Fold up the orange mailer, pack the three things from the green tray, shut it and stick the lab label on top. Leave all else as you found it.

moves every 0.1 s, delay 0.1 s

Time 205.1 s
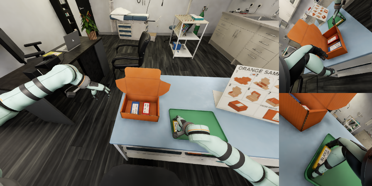C548 R554640308489599502514499599081t513490603i518588605m503591604e613604236 L446601336500600500405500468041t513488605i518434605m504433605e378564275 E504540

Rt500512503i500493502m500498500
Rt500519504i500488503m500495501
R500499499t500521504i499486503m500492501
R500495499t500522504i499483503m500489502
R500490499t501522503i499482503m500490501
R501485500m500492501
R501482501m500494501
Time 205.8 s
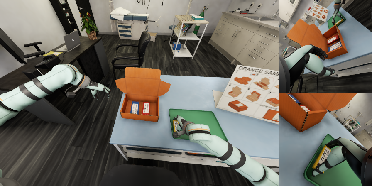C548 R553637308489599502514500599081t512491604i518586605m503586605e613603237 L446601336500600500405500468041t513488605i518434605m504433605e378564275 E504540

R503476503
R505470505
R505471506
R504475505
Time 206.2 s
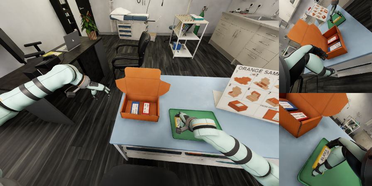C548 R555626310489599502514500599081t513491604i518586605m503586605e615599242 L446601336500600500405500468041t513488605i518434605m504433605e378564275 E504540

R503485502
hold
hold
hold
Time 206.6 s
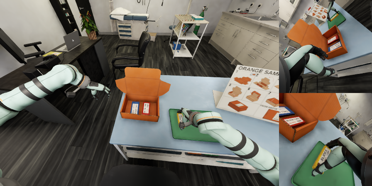C548 R556621311489599502514500599081t513491604i518586605m503586605e616598244 L446601336500600500405500468041t513488605i518434605m504433605e378564275 E504540

R489497504
R477495510
R466493515
R458492517500499500500
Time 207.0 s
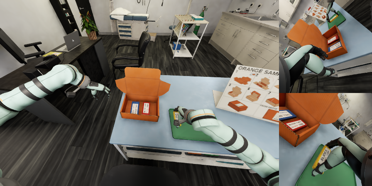C548 R544620316489599501514500599081t513491604i518586605m503586605e608601253 L446601336500600500405500468041t513488605i518434605m504433605e378564275 E504540

R454491518e461506541
R454490518e459502539
R454490518
R455490518
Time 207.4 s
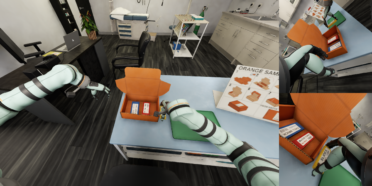C548 R526617324490599501513500599081t513491604i518586605m503586605e590603270 L446601336500600500405500468041t513488605i518434605m504433605e378564275 E504540

R455491518501499500500
R455491518
R455491518
R456491518
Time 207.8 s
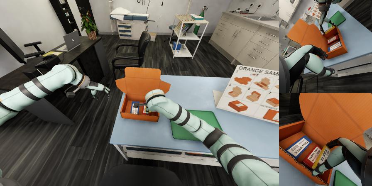C548 R506613332491600501512500599081t513491604i518586605m503586605e570600281 L446601336500600500405500468041t513488605i518434605m504433605e378564275 E504540

R461495517e471480520
R469502516e483475520
R484513514e494485511
R497522511e501498502
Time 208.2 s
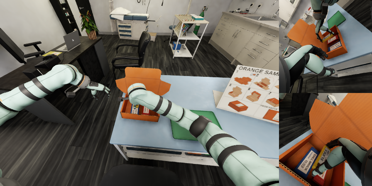C548 R492615340491600501512500599081t513491604i518586605m503586605e561592288 L446601336500600500405500468041t513488605i518434605m504433605e379564275 E504540

R502527506e504504497
R503528503500499501500
R503526501
R502524500
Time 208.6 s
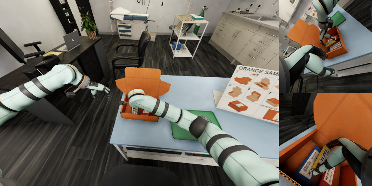C548 R492628342490600501511500599081t513491604i518586605m503586605e562594287 L446601336500600500405500468041t513488605i518434605m504433605e378564275 E504540

R501519500
R501514499
R501510498
R502506499
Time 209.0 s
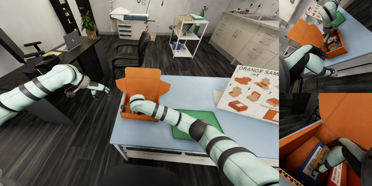C548 R492636342490599501511500599081t513491604i518586605m503586605e562596285 L446601336500600500405500468041t513488605i518434605m504433605e378564275 E504540

R501502499
hold
hold
Rt500517503i500487502m500495500
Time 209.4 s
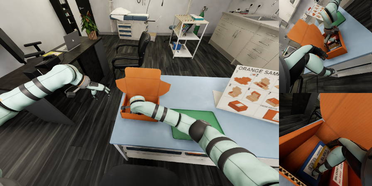C548 R492636342490599502511500599081t513491604i518586605m503586605e562597285 L446601336500600500405500468041t513488605i518434605m504433605e378564275 E504540

Rt500505501i500496501m500498500
Rt500499500i500501500m500501500
Rt500499500i500502500m500502501
Rt500499500i500502500m500503501
Rt500499500i500501500m500503500
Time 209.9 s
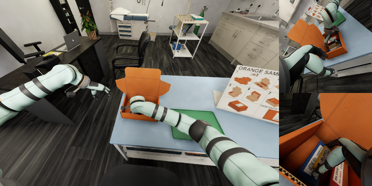C548 R492636342490599502511500599081t513488603i518589604m503587605e562597285 L446601336500600500405500468041t513488605i518434605m504433605e378564275 E504540

Rt500496498i500504497m500507497
Rt500495497i500506497m500508496
Rt500497498i500504497m500508496
Rt501500500i500502499m500502499
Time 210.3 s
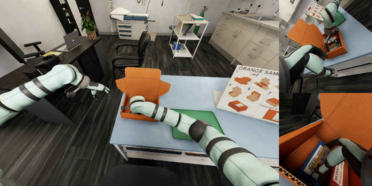C548 R492637342490599501511500599081t512484601i518593602m503594603e562597285 L446601336500600500405500468041t513488605i518434605m504433605e378564275 E504540

Rt500502501m500498501
hold
hold
hold
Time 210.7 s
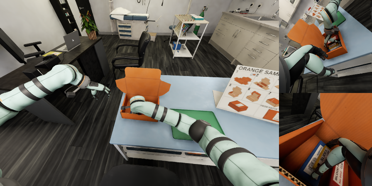C548 R492636342490599501511500599081t513486602i518594602m503594603e562597285 L446601336500600500405500468041t513488605i518434605m504433605e378564275 E504540

hold
hold
R501497499
R501489499
R501480499
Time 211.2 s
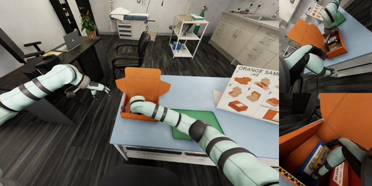C548 R492636342490599501511500599081t512485601i518594602m503594603e562596285 L446601336500600500405500468041t513488605i518434605m504433605e378564275 E504540

R501474498e500492506
R500470498e500491507
R500467496e498492506
R500465492e497493505
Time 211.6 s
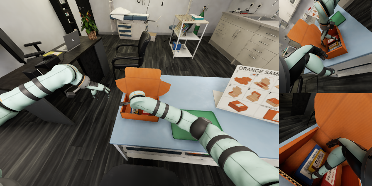C548 R492624342490599501511500599081t512485601i518594602m503594603e562593288 L446601336500600500405500468041t513488605i518434605m504433605e378564275 E504540

R500466490e498490507
R500470490e501484511
R500481493e502486508
hold
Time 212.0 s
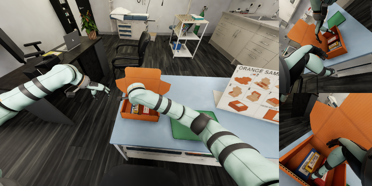C548 R492611338490599502511500599081t512485601i518594602m503594603e562588291 L446601336500600500405500468041t513488605i518434605m504433605e378563275 E504540

hold
hold
hold
Ri500499501
Rt500502501i500498502m500499501
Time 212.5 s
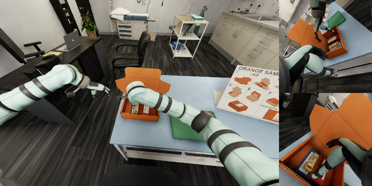C548 R492611338490599501511500599081t512485601i518594602m503594603e562588291 L446601336500600500405500468041t513488605i518434605m504433605e378564275 E504540

Rt500503501i500496502m500497501
Rt500504502i500496502m500496502
hold
hold
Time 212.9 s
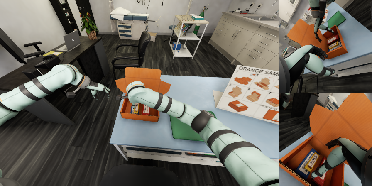C548 R492611338490599501511500599081t512488603i518590604m503590605e562588291 L446601336500600500405500468041t513488605i518434605m504433605e378564275 E504540

hold
hold
R511497496500498500500 L499498496500495500500
R522496493500495499500 L497498492500489500500
R534494489501493499500 L495497487500483500500
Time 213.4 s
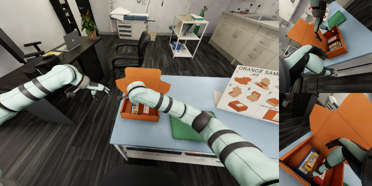C548 R495610337490600501509500600081t512490603i518589604m503590605e567589290 L446601335500600500407500463041t513488605i518434605m504433605e377562272 E504540

R543493487501491499500 L493496484500478500500
R547493486500490498500 L492497483500477499500
R548493487500490498500 L492498484501478499500
R548493487499489498500 L493498488500481500500
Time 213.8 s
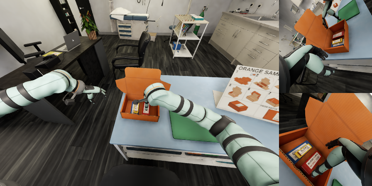C548 R513608332492600501495498600081t512490603i518589604m503589605e588589284 L442601329501600500424501435041t513488605i518434605m504433605e371554263 E504540

R547493487499489498500 L495498491500487500500
R547494488500490498500 L498498495500493500500
R548494487500490498500 L500498498
R548493487500489498500
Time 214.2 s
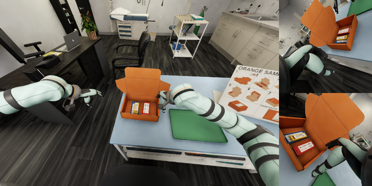C548 R534606327494600500479498598081t512490603i518589604m503589605e608586271 L440600326501600501436501423041t513488605i518434605m504433605e369551260 E504540

R547493487500489498500
R547493486500490498500
R547493487500490498500e530484461
R547493487500490498500e525484460
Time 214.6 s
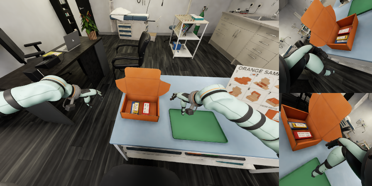C548 R555603321497600501463498593081t512490603i518589604m503589605e623579254 L440600326501600500436501423041t513488605i518434605m504433605e369551260 E504540

R545494487500490498500e520483462
R537494490500492498500e514485470
R526496493500495499500
R514497496499497499500
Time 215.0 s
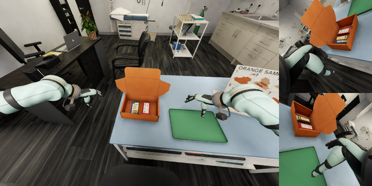C547 R572601316499600501451499587081t512490603i518589604m503589605e630572240 L440600326501600501436501423041t513488605i518434605m504433605e369551260 E504540

hold
hold
hold
hold
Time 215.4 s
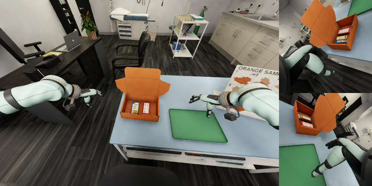C548 R575600316500600500449500586081t512490603i518589604m503589605e631571239 L440600326501600500436501423041t513488605i518434605m504433605e369551260 E504540

hold
hold
L499499498
hold
hold
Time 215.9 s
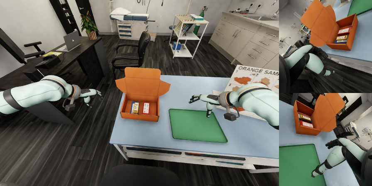C548 R575600316500600500449500586081t512490603i518589604m503589605e631571239 L440600326501600500436501423041t513488605i518434605m504433605e369551260 E504540

L500498499
hold
B497504499
B490514494
B483524490
R494495495 B480529488
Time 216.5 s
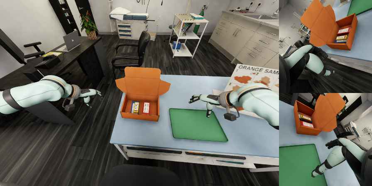C548 R574601315499600499449500586081t512490603i518589604m503589605e627571236 L439600326500600500436500423041t513488605i518434605m504433605e365550257 E504540

B482526490
B490515494
hold
hold
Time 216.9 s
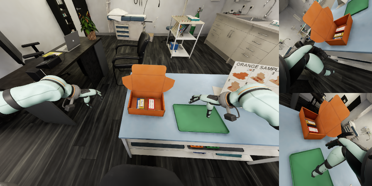C547 R576599317501600500449500586081t512490603i518589604m503589605e634572241 L441601327502600501436502423041t513488605i518434605m504433605e373551263 E505540

R507503503500500501500
hold
hold
hold
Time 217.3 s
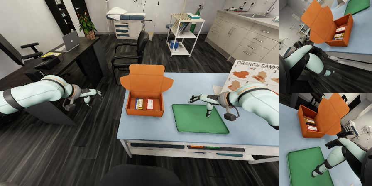C548 R574601316500600500449500586081t512490603i518589604m503589605e630571238 L439600326500600500436500423041t513488605i518434605m504433605e368550259 E504540

hold
hold
hold
R491490505500503501500t500501500i500499500m500499500 L511501502501506499500t500499500i500501500m500501500
